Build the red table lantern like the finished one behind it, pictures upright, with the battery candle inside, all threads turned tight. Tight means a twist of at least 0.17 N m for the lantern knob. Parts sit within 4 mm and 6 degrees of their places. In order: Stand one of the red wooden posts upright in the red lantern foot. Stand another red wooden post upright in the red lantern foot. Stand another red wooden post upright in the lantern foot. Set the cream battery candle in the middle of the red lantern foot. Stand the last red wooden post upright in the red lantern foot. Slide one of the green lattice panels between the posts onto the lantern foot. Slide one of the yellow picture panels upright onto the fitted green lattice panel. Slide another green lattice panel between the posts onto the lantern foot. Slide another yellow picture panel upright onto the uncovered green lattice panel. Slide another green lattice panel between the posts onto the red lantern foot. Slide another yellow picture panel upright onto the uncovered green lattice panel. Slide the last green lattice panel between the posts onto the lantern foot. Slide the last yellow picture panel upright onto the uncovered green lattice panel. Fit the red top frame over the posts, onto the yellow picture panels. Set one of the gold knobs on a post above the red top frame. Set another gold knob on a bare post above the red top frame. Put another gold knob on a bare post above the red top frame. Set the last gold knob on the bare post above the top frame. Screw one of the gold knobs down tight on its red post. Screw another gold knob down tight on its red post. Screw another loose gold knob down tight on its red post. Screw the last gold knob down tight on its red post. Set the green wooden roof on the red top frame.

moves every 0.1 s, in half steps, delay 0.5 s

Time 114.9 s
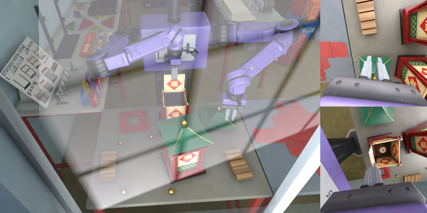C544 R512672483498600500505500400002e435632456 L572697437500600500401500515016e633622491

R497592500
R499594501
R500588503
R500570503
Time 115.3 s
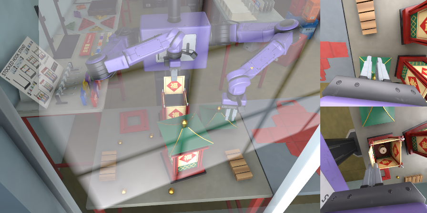C544 R511676483499600500505500400002e434635456 L572697437500600500401500515016e633622491

R499550501
R500528500e500530506
R500514500500500500514
hold
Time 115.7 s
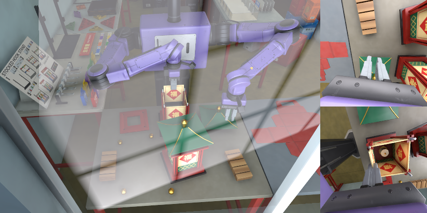C544 R511690483500600500505500400002e432647456 L572697437500600500401500515016e633622491

hold
hold
hold
hold
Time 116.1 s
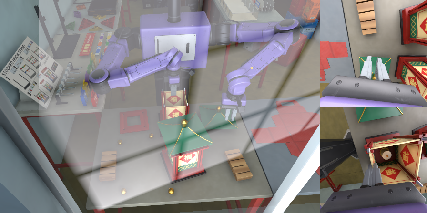C544 R511698483500600500505500400002e432655458 L572697437500600500401500515016e633622491

R500498500
R500488500
R500472500
R500454500
R499440499499504499500
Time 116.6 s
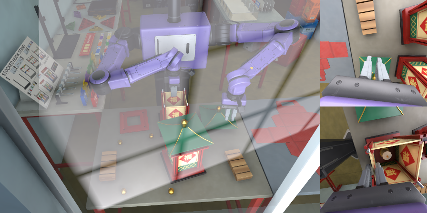C544 R511699483500600500505500400016e432656458 L572697437500600500401500515016e633622491

R491440492500518500500
R481448482500538500500
R465460467501566501500e455450512
R454468456501588501500
R442478447501606501500
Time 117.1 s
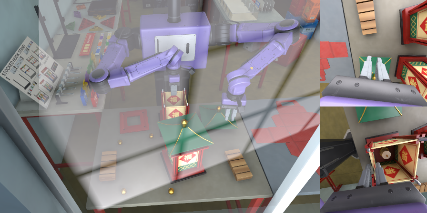C544 R511695483500600500505500400016e432653457 L572697437500600500401500515016e633622491

R437484448501616501500e419452541
R431490448500620503500e420462546
R428496451500620503540
R425506454500620503540
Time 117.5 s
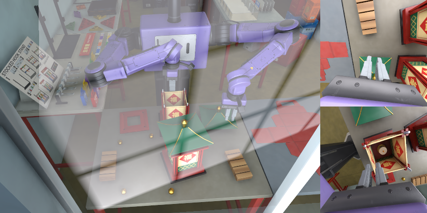C544 R509687481500600500489500401016e429644457 L572697437500600500401500515016e633622491

R423516456500618503536
R420528459500616503500e428498561
R421540461502614504500
R424556466502612504500
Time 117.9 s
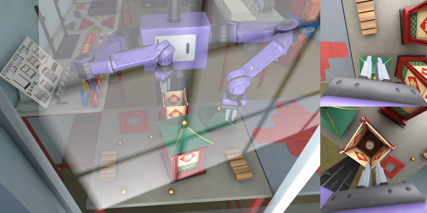C544 R500684472500600501435500424016e417637463 L572697437500600500401500515016e633622491

R427568469500608506500
R430580475500606506500e456526549
R433586480500604506500e461534546
R436592489499604504500e463538547
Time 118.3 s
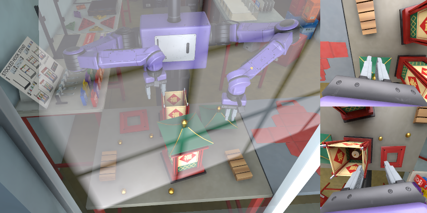C544 R488686465499600501402500478061e404633472 L572697437500600500401500515016e633622491

R438594496496602504500e466536547
R441598504494602503500e463532556
R442600511493598502500e469534556
R449596515493588499500
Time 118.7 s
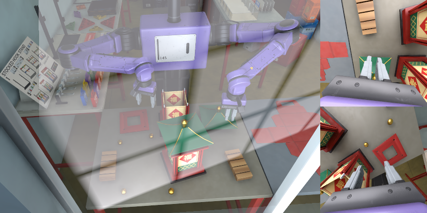C544 R476695460498600503407497537061e396636480 L572697437500600500401500515016e633622491

R458590518494572497500
R472576515496550499500
R483560509497528500500
R493542504
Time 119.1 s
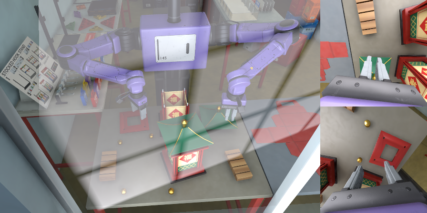C544 R466710458498600503441496581061e390642488 L572697437500600500401500515016e633622491

R499526501500504500500
R500514500
hold
hold
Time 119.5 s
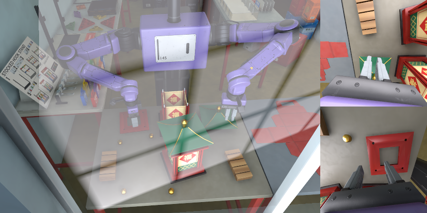C544 R459725461500600500481499598061e386647496 L572697437500600500401500515016e633622491

hold
hold
hold
hold
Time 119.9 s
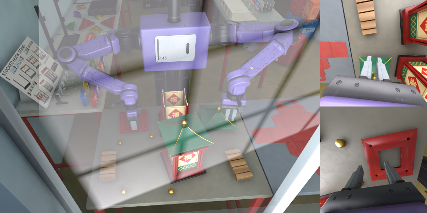C544 R458730461500600500486500599061e387648495 L572697437500600500401500515016e633622491

R500508500
R497518500
R497534500
R497546500
R500546500
R500536500
R500522500
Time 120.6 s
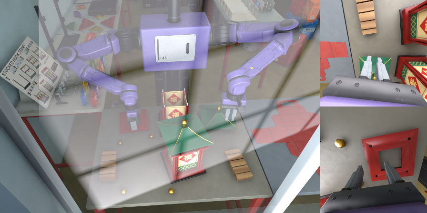C544 R458731461500600500486500599061e387648495 L572697437500600500401500515016e633622491

R499510501500500500460
R500504500499500499460
R500500500499500499460
R500500500500500500490
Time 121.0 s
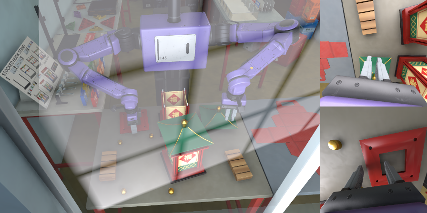C544 R458737461500600500486500599061e388650494 L572697437500600500401500515016e633622491

R500500500500500500490
R500500500500500500490
hold
hold
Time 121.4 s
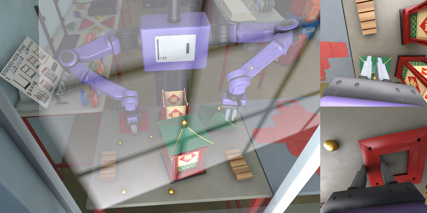C544 R458739461500600500486500599041e388651493 L572697437500600500401500515016e633622491

R500498500
R500488500
R501470499
R503438497500502500500
R505408491e489478517
R511378483500504500500
R519358474
R528348465501504501500
R536344462501504501500
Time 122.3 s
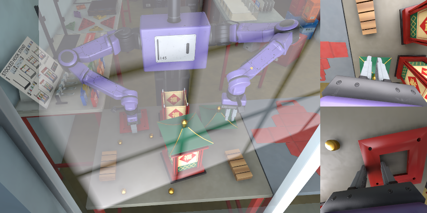C544 R458738461500600500486500599041e388650493 L572697437500600500401500515016e633622491

R546346461501506501500
R557350463e540436441
R577360469500506500500e555434428
R599378478e569434419
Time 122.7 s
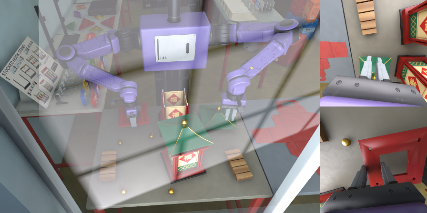C544 R459722459500600500488500599041e386646496 L572697437500600500401500515016e633622491

R623410490500504500500e590434409
R643444504e608442404
R657476515501504499500e624452405
R660498521e633466414
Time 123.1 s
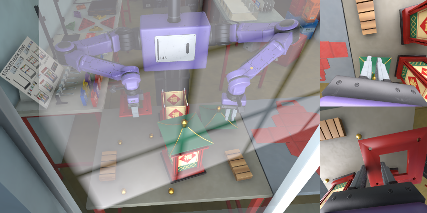C544 R465698453500600500490500600041e390636489 L572697437500600500401500515016e633622491

R648514522500504497500e627480428
R626524521e612492444
R589530516e581504461
R554532510e548510476
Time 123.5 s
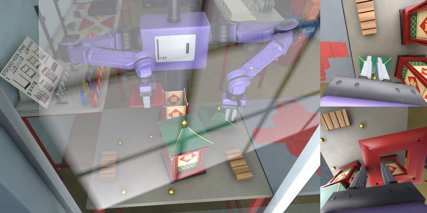C544 R482681450499600500493500600041e403626475 L572697437500600500401500515016e633622491

R524528504e524516487
R507522501
R500514500
hold
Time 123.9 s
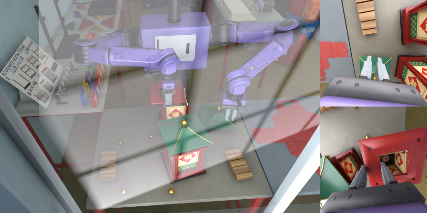C544 R506682454499600500495500600041e423621463 L572697437500600500401500515016e633622491

hold
hold
R500500500
hold
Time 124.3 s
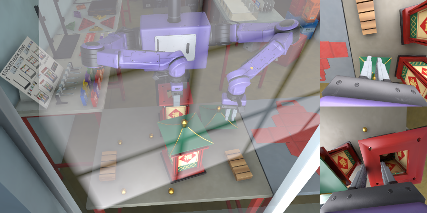C544 R513686455500600500495500600041e429623460 L572697437500600500401500515016e633622491

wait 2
R501502501501500501500
hold
R500504500
R500506500
R500510500
R500514500
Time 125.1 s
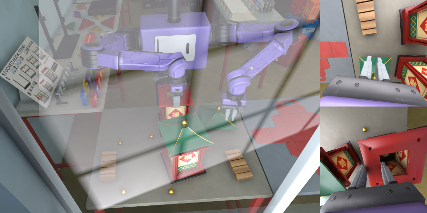C544 R513687455500600500495500600041e429624460 L572697437500600500401500515016e633622491

R500514500
hold
hold
R499502501
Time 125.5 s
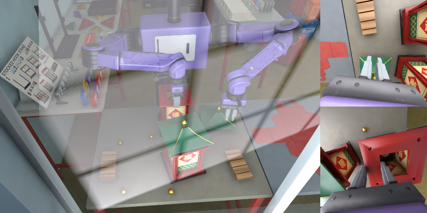C544 R513688455500600501495499600041e430624460 L572697437500600500401500515016e633622491

hold
hold
hold
R500504500
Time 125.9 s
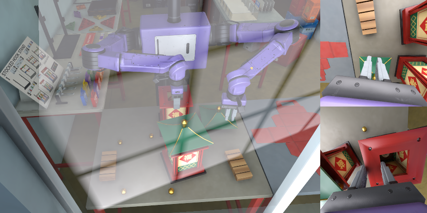C544 R513690455500600501495499600041e430625459 L572697437500600500401500515016e633622491

R500510500
R500516500
R500516500
R500512500
R500506500500500500513
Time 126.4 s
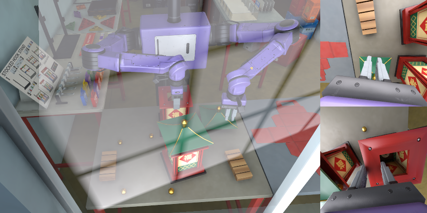C544 R513690455500600501495499600041e430625459 L572697437500600500401500515016e633622491

hold
hold
hold
hold
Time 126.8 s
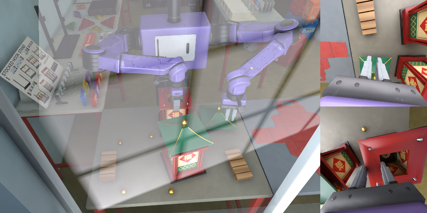C544 R513693455499600501495499600041e430626459 L572697437500600500401500515016e633622491

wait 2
R500488500
R499474501
R494458500e493482507
R484450499e483480512
R456454494503502500500e458486521
R423464488506506503500e430490533
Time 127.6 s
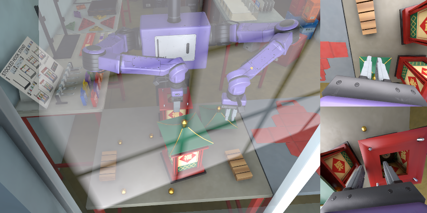C544 R513693455499600501495499600054e430626459 L572697437500600500401500515016e633622491

R384482480506508503500e401504549
R357502473506510503482e381520563
R347530469504510501500e378540572
R349556466501512501500e386554576
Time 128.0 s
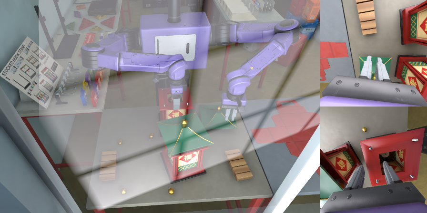C544 R512688455499600500495500600054e429624460 L572697437500600500401500515016e633622491

R358582466499512501500e397564579
R363598466499512501500e415566577
R368608468496512502500e423566581
R369610469496512502500
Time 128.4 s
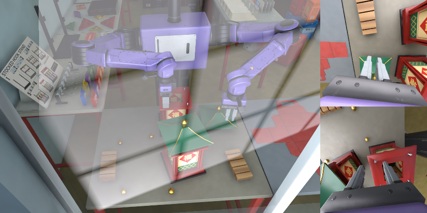C544 R498684452499600503498497600052e416624466 L572697437500600500401500515016e633622491

R371610470496512502500
R372610472496512502500
R386606474497510500500
R403600479496508499500
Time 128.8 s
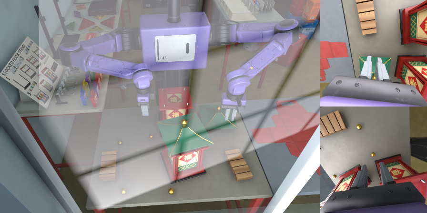C544 R475694446500600503505497600036e398633478 L572697437500600500401500515016e633622491

R433584486
R460566492497504500500
R482544496
R496528499
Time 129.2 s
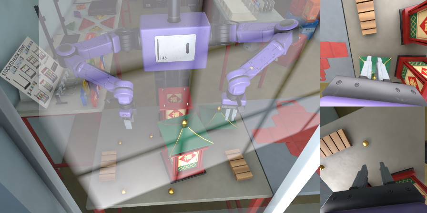C544 R455711441500600502511498599036e389641490 L572697437500600500401500515016e633622491

R499514499
hold
hold
hold
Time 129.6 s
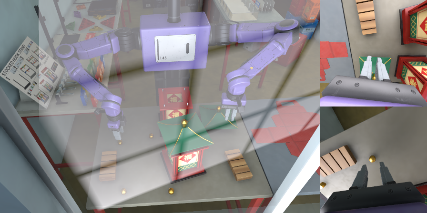C544 R442725438500600500515500599036e386645496 L572697437500600500401500515016e633622491

hold
hold
hold
R500508500
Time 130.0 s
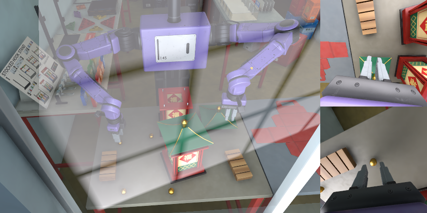C544 R442729438500600500515500599036e387646495 L572697437500600500401500515016e633622491

R499520499
R499538499
R499552499e507522490
R500550500e507520490
R500542500
R500524500
R500512500500498500464
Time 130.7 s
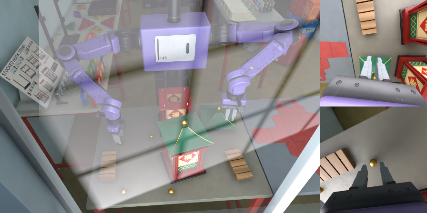C544 R441731438500600500515500599036e387646495 L572697437500600500401500515016e633622491

hold
hold
hold
hold
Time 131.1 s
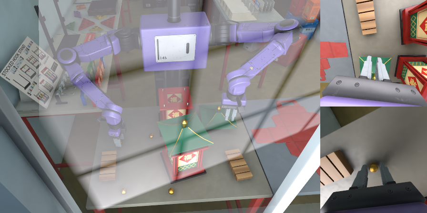C544 R441738438500600500515500599036e388649493 L572697437500600500401500515016e633622491

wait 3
R500498500
R500488500
R503470500
R510442501500498500500
R523414502500496500500
R550394506500488500500
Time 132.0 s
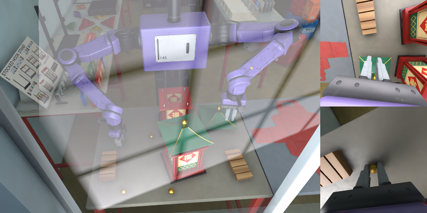C544 R441739438500600500514500599023e388649493 L572697437500600500401500515016e633622491

R578382508500480500500
R602382512500474500500e524472454
R615384513500470500500e534470441
R621386513500470500500
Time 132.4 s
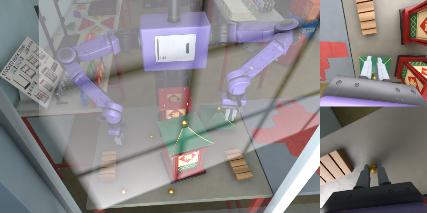C544 R442734438500600500514500599023e387648494 L572697437500600500401500515016e633622491

R623386513500470500500
R623388513500470500500
R625392517500468500500
R629400521501468499500e583444427
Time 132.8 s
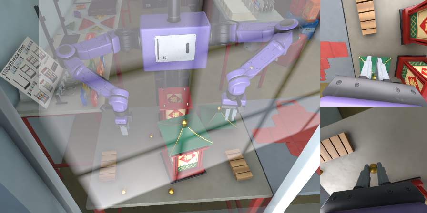C544 R454716439500600499504501600023e388643491 L572697437500600500401500515016e633622491

R634408525501466499500e596448429
R641422532501464499500e607452431
R647434538500464500500e617452435
R651452545500464500500e626460441
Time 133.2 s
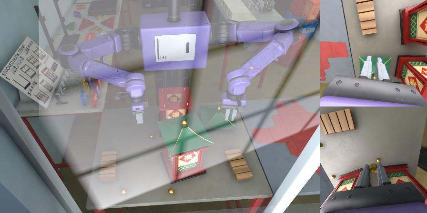C544 R473698441500600499488501599023e396637480 L572697437500600500401500515016e633622491

R652464549500464500500e633470448
R642480548501468499500
R625492543500472497500
R591508532500480497500
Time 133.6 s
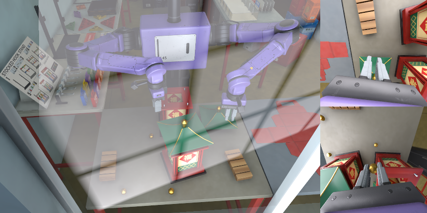C544 R494684445500600500470500595023e410628469 L572697437500600500401500515016e633622491

R556518520
R527522509500494497500
R509520503
hold
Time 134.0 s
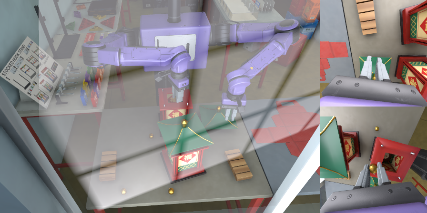C544 R517678453499600500452499588023e431622460 L572697437500600500401500515016e633622491

R500506500
hold
hold
hold
